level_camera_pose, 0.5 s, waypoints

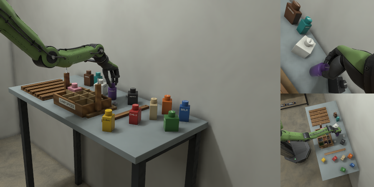R -136 468 1560, 22 97 -11, 47 0 88, 25, tips 15 25 125, 24 65 126, 6 66 126, -10 40 66. Base. Camera 557, 1 32 95, 100 -4 0
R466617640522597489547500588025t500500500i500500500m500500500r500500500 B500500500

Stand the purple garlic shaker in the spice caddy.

R466617640522597488547500588008t501515496i499495498m499493496r500500495
